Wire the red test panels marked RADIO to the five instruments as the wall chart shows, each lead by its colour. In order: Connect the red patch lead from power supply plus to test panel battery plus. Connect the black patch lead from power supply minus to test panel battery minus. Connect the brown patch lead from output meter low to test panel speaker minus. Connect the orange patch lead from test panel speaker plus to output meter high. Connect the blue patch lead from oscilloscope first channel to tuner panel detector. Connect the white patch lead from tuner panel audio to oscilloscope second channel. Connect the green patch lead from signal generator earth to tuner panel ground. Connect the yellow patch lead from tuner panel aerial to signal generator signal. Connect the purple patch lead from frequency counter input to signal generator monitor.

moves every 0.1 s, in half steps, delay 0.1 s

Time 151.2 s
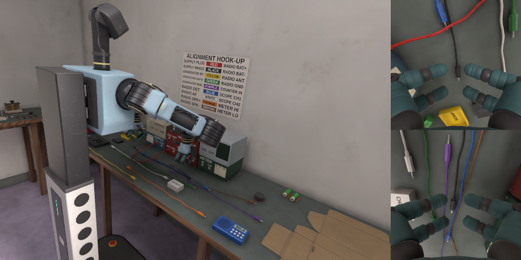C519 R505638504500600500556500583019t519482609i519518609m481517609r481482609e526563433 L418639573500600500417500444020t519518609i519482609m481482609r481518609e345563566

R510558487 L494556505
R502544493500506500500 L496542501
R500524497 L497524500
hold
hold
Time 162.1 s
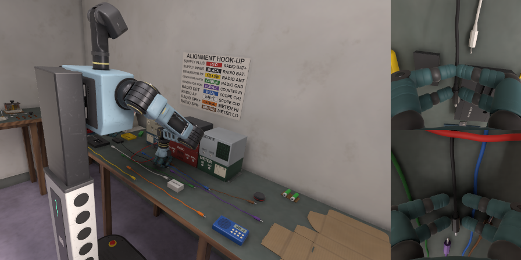C519 R471656526500600500551500586009t519488608i519513608m481513608r481487608e509579463 L374641583500600500448500414000t519505607i519494607m481489607r481511607e319542554

Rt500504501i500496501m500501501r500499501
Rt500504501i500496501
Rt500504501i500496501
Rt500504501i500496501
Rt500504501
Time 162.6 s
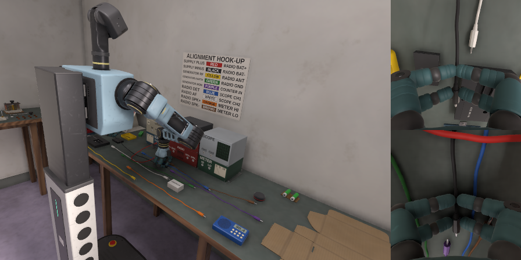C519 R471656526500600500550500586000t519493608i519508608m481513608r481488608e509579463 L374641583500600500448500414000t519505607i519494607m481489607r481511607e319542554

Rt500501500i500499500m500498500r500502500
Rt500504497i500493495m500492496r500508496
Rt500507494i500488491m500487492r500513492
R502504496t500508494i500486490m500486491r500514491
R502490496
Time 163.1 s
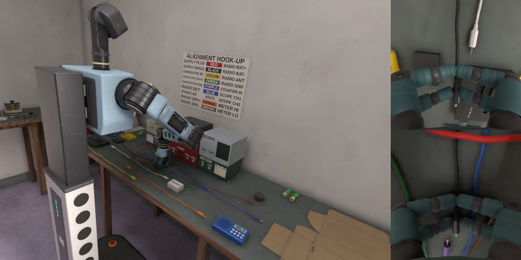C519 R471656526500600500551500586000t519495607i519507607m481511607r481489607e509579463 L374641583500600500448500414000t519506607i519494607m481489607r481511607e319542554

R502474496i500488491
R502454496
R499446496i500488490r500513490
R499450496t500508494
R500464497
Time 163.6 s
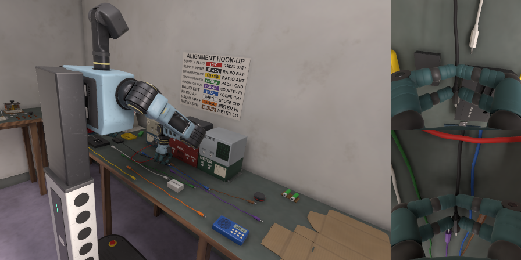C519 R471647526500600500551500586000t519495607i519506607m481511608r481490608e511577462 L374641583500600500448500414000t519506607i519494607m481489607r481511607e319542554

R502480499m500487490
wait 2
R500498497
hold
R499498496t500508494i500486489m500486489r500514489 L499498496t500491494i500513490m500513490r500487490
R493492488t500509493i500485488m500485488r500515488 L494498489t500491493i500514489m500514489r500486489
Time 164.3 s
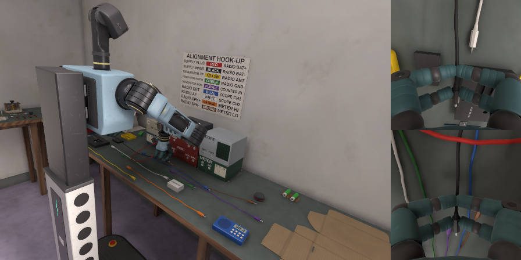C519 R471645526500600500551500586000t519495607i519506607m481511608r481490608e512576463 L374641583500600500448500414000t519505607i519494607m481489607r481511607e319541554

R483484475r500515487 L487498480i500514488m500515488
R467476454i500485487e512496486 L476498466t500490492
R454474437 L469496453
R440478420 L459494443r500485488
R429482405 L454494437
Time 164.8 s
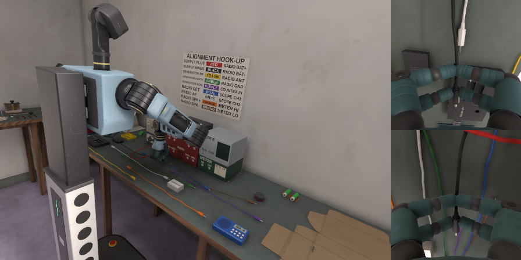C519 R463641515500600500551500586000t519495607i519506608m481511608r481490608e514576459 L368640575500600501448500414000t519505607i519494607m481489607r481510607e317536551

R423482398 L453486436
R423474398 L453476436e479446463
R437446415498496501500 L466446446498502501500e477438454
R455418439498494501500 L483418458497506500500
R483402481498484501500 L518402478498518501500
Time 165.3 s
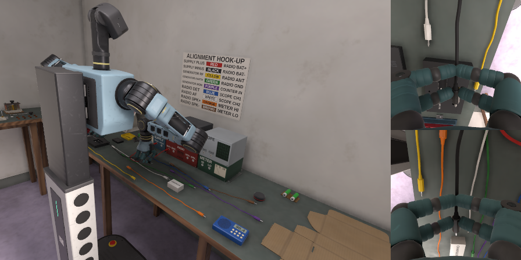C519 R450633498500600501549500587000t519495607i519506608m481511608r481490608e513579455 L361633565500600500447500415000t519505607i519494607m481489607r481510607e312524542

R506402518499474498500e510462543 L554402494500530500500
R523418546499464498500e512456549 L580418506500540500500
R528434559499460498500e510456545 L593434512500544500500
R528448559497460500500e508462537 L594448511500548500500
R527454555499460498500e506462534 L592454505501548502500
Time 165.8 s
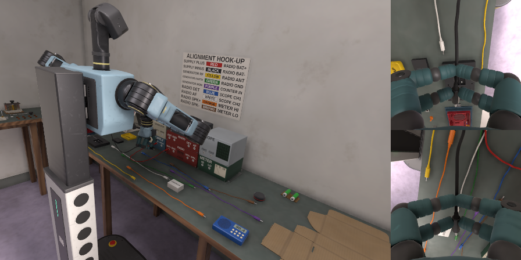C519 R453615507501600500525500597000t519495607i519506608m481511608r481490608e516571463 L377616566500600501425500434000t519505607i519494607m481489607r481510607e312524543

R522456548500458500500 L589456497501548502500
R517458542502458499500 L585456492501548502500
R513458536502458499500 L581456488500548500500
R510458533502460499500 L576456484502548499500
R506460528502460499500 L571460478502548499500
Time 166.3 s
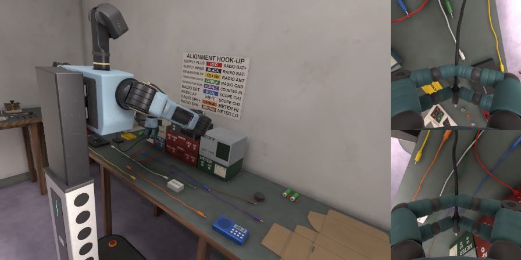C519 R457607515501600500498500600000t519495607i519506608m481511608r481490608e516564469 L393608564499600501408500461000t519505607i519494607m481489607r481510607e319537554

R504464525502460499500e501460524 L568462473502548499500
R500472520502458499500e504452525 L564472471501548502500
R500482520502460499500e503458520 L561480471501546502500
R503498520500460500500 L563498477502546499500
R508514527500460500500 L563514484502546499500
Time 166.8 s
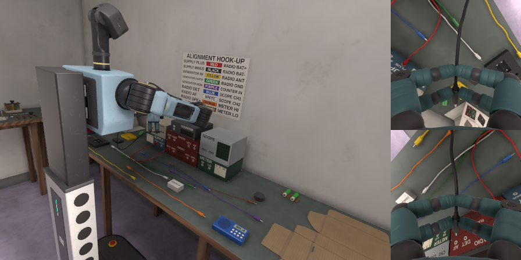C519 R457603521502600501466500594000t519495607i519506608m481511608r481490608e516556474 L408603559500600502400500498000t519505607i519494607m481489607r481510607e330549562

R516536533500458500500 L566536494502548499500
R521556540502458499500 L568556503502548499500
R524578544502460499500 L569578510502546499500
R527596548503460500500 L568594516502546499500
R530608548503462500500 L563606517502544499500
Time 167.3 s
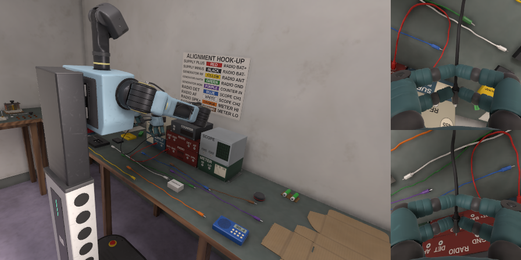C519 R462617531502600501440500580000t519495607i519506608m481511608r481490608e514559475 L422617561501600502405500532000t519505607i519494607m481489607r481510607e344561566

R530614548504464499500 L559610518503544498500
R535614549504466499500 L552604518503540498500
R535610549504470499500 L542592518503536498500
R535598546504476499500 L529574515503528498500
R533582543504482499500 L518556514503522498500
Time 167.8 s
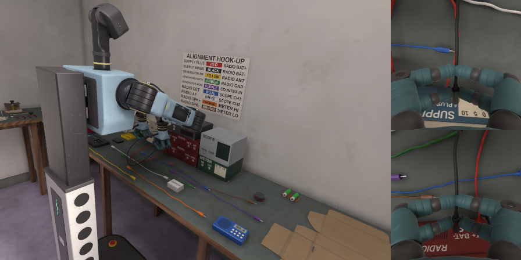C519 R469640541502600502424500564000t519495607i519506608m481511608r481490608e509566477 L432637565502600502417500556000t519505607i519494607m481489607r481510607e355570565

R529564534503486500500 L510540510503514498500
R521546524 L506526508502510499500
R511528514503496500500 L502514503
hold
L500502497
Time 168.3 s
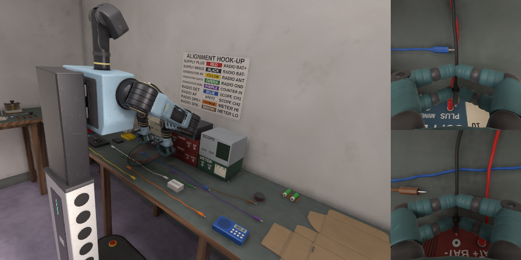C519 R472648546502600503420499560000t519495607i519506608m481511608r481490608e505569479 L433641567502600503420500560000t519505607i519494607m481489607r481510607e357572564

R500498497502500499500 L500500497502500499500
R500498497
hold
hold
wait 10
R506494505
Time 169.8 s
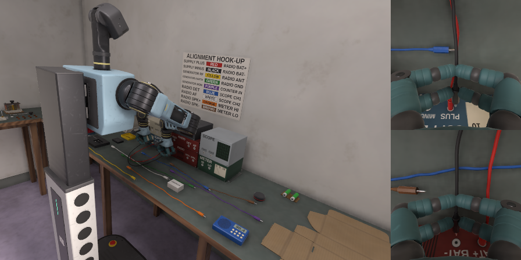C519 R472648546502600504420499560000t519495607i519506608m481511608r481490608e505569479 L433642567503600503420500560000t519505607i519494607m481489607r481510607e356572564

R511490511
R513490517
R512494516
R513500513
R511504511
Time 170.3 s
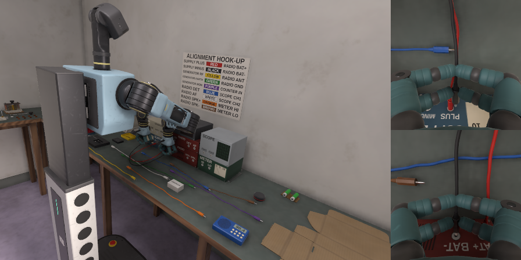C519 R475647549502600504420500560000t519495607i519506608m481511608r481490608e504568480 L433642567503600503420500560000t519505607i519494607m481489607r481510607e356572564

R510504510
R510500510
R511498511
R514498515
R515500516
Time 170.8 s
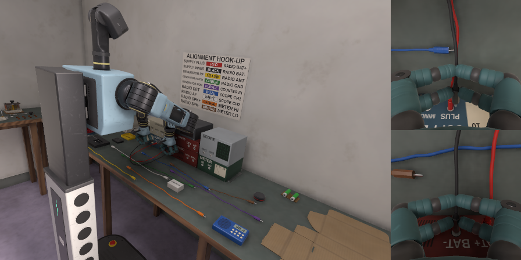C519 R476647551502600504420500560000t519495607i519506608m481511608r481490608e502568482 L433641566503600504420500560000t519505607i519494607m481489607r481510607e356572564

R516498518
R515498516
hold
R504498502
R499498496
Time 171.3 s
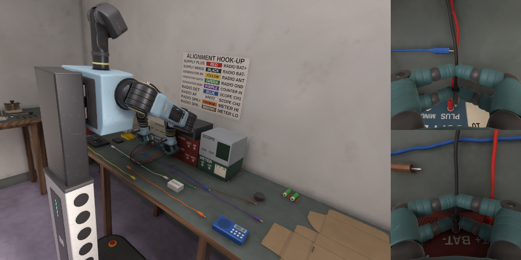C519 R477647553502600504420500560000t519495607i519506608m481511608r481490608e501568482 L433641566503600504420500560000t519505607i519494607m481489607r481510607e357572564

R498498494
hold
hold
hold
hold
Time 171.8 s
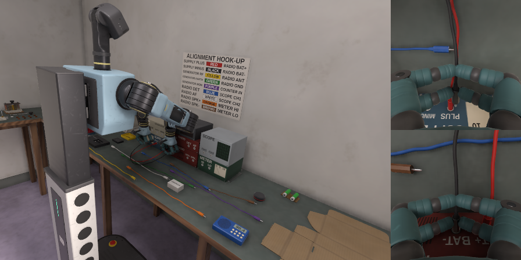C519 R477647552502600504420500560000t519495607i519506608m481511608r481490608e502568482 L433642567503600503420500560000t519505607i519494607m481489607r481510607e356572564

hold
Rm500485488
Rt500505496i500491492m500489492r500511492
Rt500495500i500502498m500499498r500501498
Rt500489501i500511501m500506501r500494501
Rt500488501i500512501m500507501r500493501
Rt500489502i500512502m500507501r500493501
R500500497t500496501i500505501m500504501
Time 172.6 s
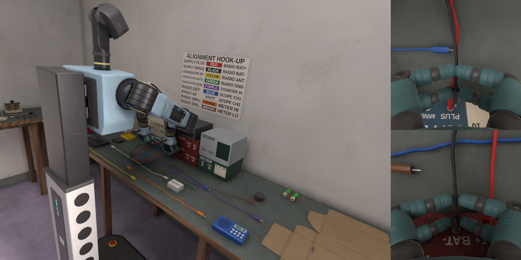C519 R477647552502600504420500560014t519484608i519515608m481516609r481485609e502568482 L433642566503600503420500560000t519505607i519494607m481489607r481510607e356572564

Rm500501500r500498500
R500498497t500501500
R498484494r500501500
R496468488 L502498496
R499456473500506500500 L511498491
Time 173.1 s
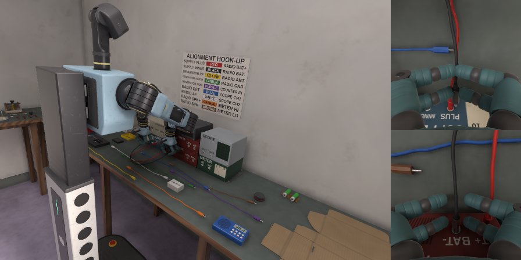C519 R477646552502600504420499561020t519482609i519518609m481518609r481482609e503568481 L433642567503600503420500560000t519505607i519494607m481489607r481510607e356572564

R505452458498514501500 L525500483
R517456437497526502500 L543500474e544510501
R527462421497536502500 L557502469
R533468411496542501500e558486435 L562506469
R534472410494542502500e554486433 L560512476
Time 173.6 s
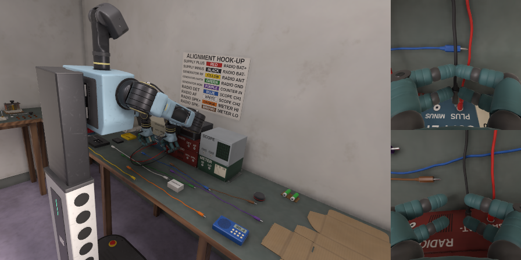C519 R480636539502600503433499574020t519482609i519518609m481518609r481483609e514565471 L442642562502600503420500560000t519505607i519494607m481489607r481510607e365574564

R529476417495538504500 L547518492
R522480427495534504500 L535524506
R516484442497526502500 L520524513
R510488457496520501500 L513520513
R506494472 L506512508
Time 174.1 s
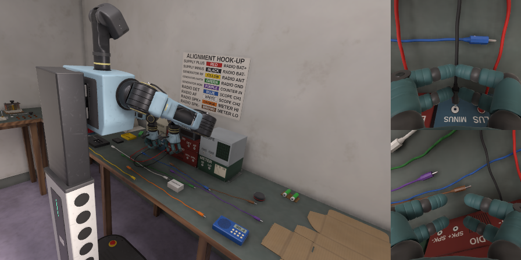C519 R485633526501600501450499587020t519482609i519518609m481518609r481483609e522563459 L449646562502600503420500560000t519505607i519494607m481489607r481510607e373577563

hold
hold
R499498498500500500500
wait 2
L501498504
L505496509
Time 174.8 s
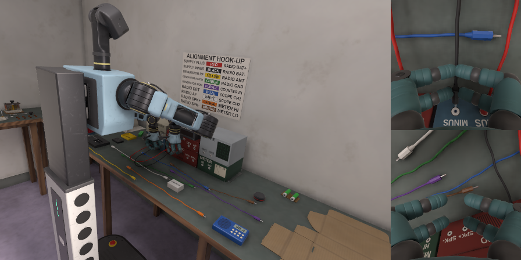C519 R485632524500600500453500588020t519482609i519518609m481518609r481483609e522563458 L450648563503600503420500560000t519505607i519494607m481489607r481510607e373577562

L510496513
L511496514
L511500514
L510504513
L509504511
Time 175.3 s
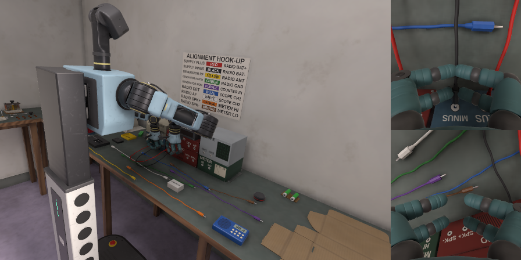C519 R485632524500600500453500588020t519482609i519518609m481518609r481483609e522563458 L452648566503600503420500560000t519505607i519494607m481489607r481510607e375577562

L509500511
L510498513
L512498516
L515498519
L513498520
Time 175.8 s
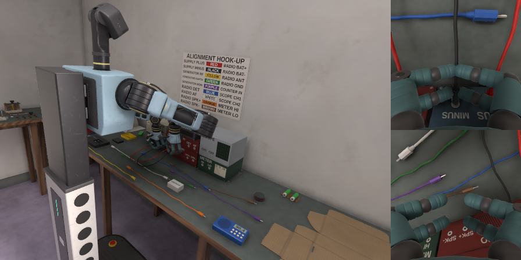C519 R485632524500600500453500588020t519482609i519518609m481518609r481483609e522563458 L453648568502600503420500560000t519505607i519494607m481489607r481510607e378577562

L512498519
hold
L502500503
L498500497
L496500495
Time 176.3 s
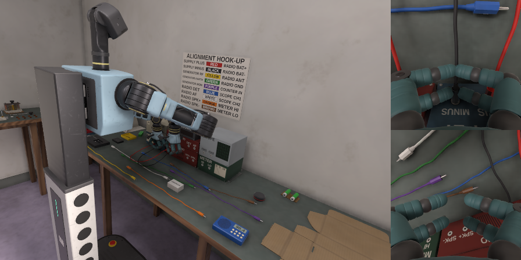C519 R485632524500600500453500588020t519482609i519518609m481518609r481483609e522563458 L454648569503600504420500560000t519505607i519494607m481489607r481510607e378576562

hold
hold
hold
Lt500491493r500486489
Lt500496495i500509492m500510492r500490492
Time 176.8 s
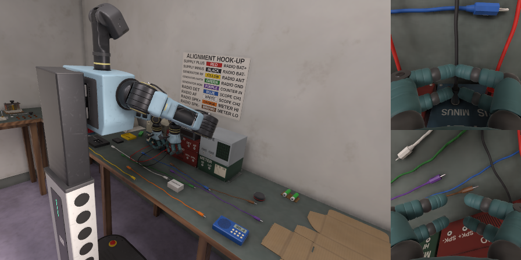C519 R485632524500600500453500588020t519482609i519518609m481518609r481483609e522563458 L454648569503600504420500560000t519505607i519494607m481489607r481510607e378577562

Lt500505500i500498499m500501499r500499499
Lt500512502i500489502m500494502r500506502
Lt500512502i500488502m500493502r500507502
Lt500511502i500488502m500493502r500507502
Lt500504501i500494501m500496501
Li500498500m500499500r500502500
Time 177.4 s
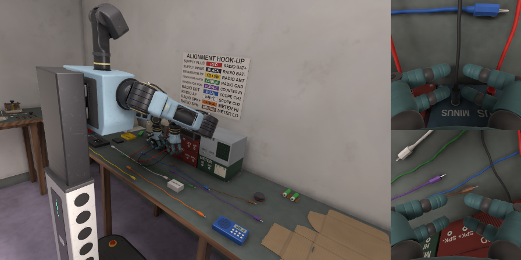C519 R485632524500600500453500588020t519482609i519518609m481518609r481483609e522563458 L454648569503600503420500560020t519518609i519483609m481483609r481517609e378577562

L499496498t500499500
L496484495i500501500r500499500
R500500497 L491468492
R512500486500506500500 L483460488500492500500
R525500470500510500500 L473458485500482500500
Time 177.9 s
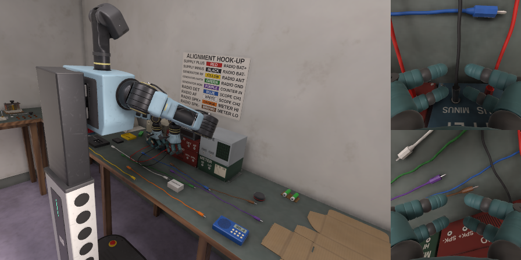C519 R485632524500600500453500589020t519482609i519518609m481518609r481483609e522563458 L453645568503600504420500560020t519518609i519482609m481482609r481518609e376576563

R542502453500516500500 L465468484500470500500
R555502440500520500500 L459478486498462501500
R564504433500524500500 L456486486498456501500
R567504430500526500500 L455488487498454501500
R568504427500526500500 L455490487498454501500
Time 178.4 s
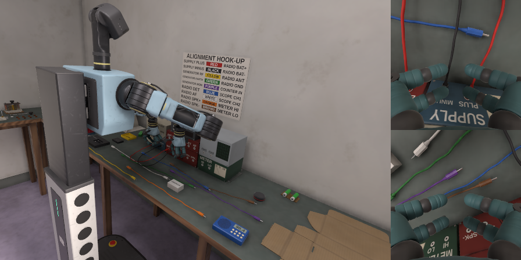C519 R497633512500600500467500594020t519482609i519518609m481518609r481483609e527561443 L445639565502600504407500536020t519518609i519482609m481482609r481517609e368575564

R568504427500526500500 L453490488498454501500
R568502427500526500500e510470421 L455490487497454500500e462494499
R568500427500526500500 L455488487497454500500
R566498429499526498500 L453486488497454500500
R566494429497526500500 L454482490498454501500
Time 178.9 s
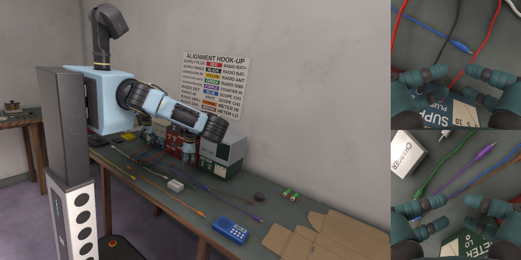C519 R510633498500600501484499599020t519482609i519518609m481518609r481483609e529555425 L436637563501600503400501507020t519518609i519482609m481482609r481517609e359574563

R567488430497526500500 L455478491498454501500
R566482429500524500500 L458474495498454501500
R568478427500524500500 L459470496497454500500
R568472427500526500500 L460466498497454500500
R566468429499526498500 L462464499497454500500
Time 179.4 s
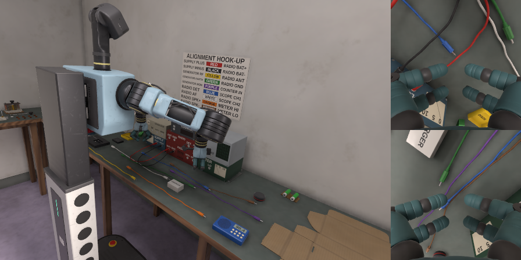C519 R525631484500600501502499600020t519482609i519518609m481518609r481483609e526547410 L428632562500600502404501473020t519518609i519482609m481482609r481517609e350572563

R567464430499526498500 L463462501498454501500
R567464430499526498500 L463460501498454501500
R567462430500526500500 L463458501500454500500
R565462430500524500500 L464460500499454498500
R563464431500524500500 L464460500499456498500
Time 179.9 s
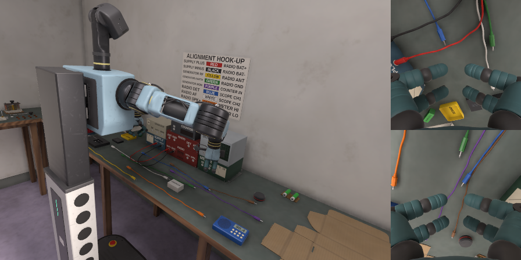C519 R539623469500600501521499598020t519482609i519518609m481518609r481483609e521539398 L420624562500600501418501443020t519518609i519482609m481482609r481517609e343568562

R558466438500522500500 L467464500497460500500
R550470446500520500500 L470470500498466501500
R538478458499516498500 L477476500498472501500
R528484468499510498500 L483482501500480500500
R517490482499506498500 L490488500500488500500
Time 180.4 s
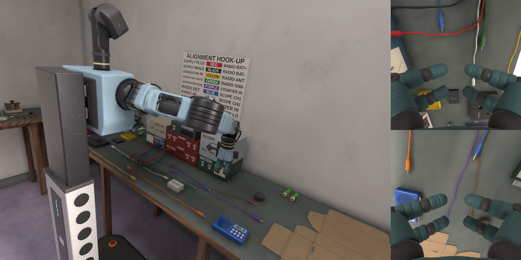C519 R550617457500600501535499594020t519482609i519518609m481518609r481483609e517535393 L414617562500600500436500423020t519518609i519482609m481482609r481517609e337563561

hold
R500496497
L497500500
hold
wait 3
R496500501 L497500500
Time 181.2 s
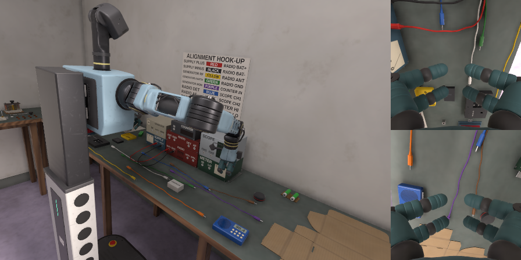C519 R552616456500600500537499593020t519482609i519518609m481518609r481483609e517535392 L413616562500600500439500421020t519518609i519482609m481482609r481517609e337563561

hold
hold
R497498500 L497500500
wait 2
B500496500
B501484500
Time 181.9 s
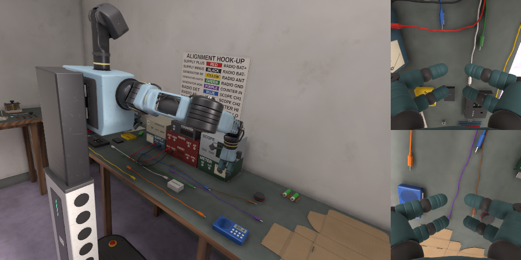C519 R552616456500600500537500593020t519482609i519518609m481518609r481483609e517535392 L413616562500600500439500421020t519518609i519482609m481482609r481517609e337563561

B501470501
B501460502
L508496491 B501460502
B501469501
R494496502500500500500 B500484500
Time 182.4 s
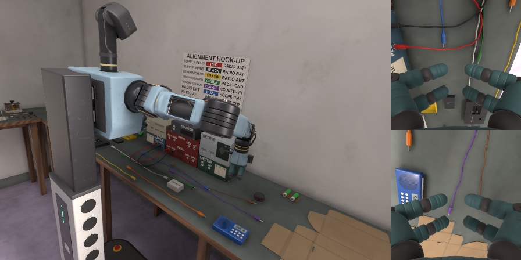C519 R568617445500600501536499593020t519482609i519518609m481518609r481483609e532535382 L428616551499600501439500421020t519518609i519482609m481482609r481517609e350563551

R486490508
hold
hold
hold
hold
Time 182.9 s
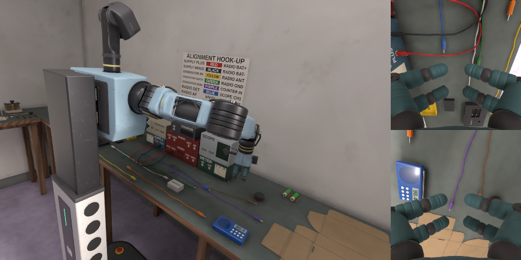C519 R566616446500600500536500593020t519482609i519518609m481518609r481483609e532535382 L427617552500600500439500421020t519518609i519482609m481482609r481517609e351563550

hold
hold
hold
hold
hold
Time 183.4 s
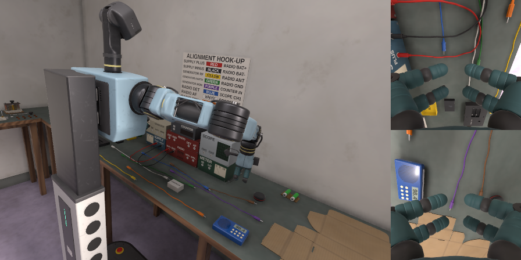C519 R567616445500600501536500593020t519482609i519518609m481518609r481483609e532535382 L428616551500600500439500421020t519518609i519482609m481482609r481517609e351563550

hold
R502504503 L516502491
R505508506 L534508482
R510514513 L558514473
R515520516500502500500 L576518464
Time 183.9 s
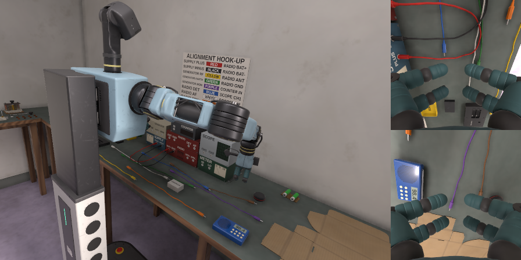C519 R567617446500600501536500593020t519482609i519518609m481518609r481483609e533536383 L431617550500600500439500421020t519518609i519482609m481482609r481517609e356567551

R519524521 L596520457
R521526524 L608522450
R522528526500502500500 L614524445
R522528526 L617526443
R522530526499504498500 L617526443
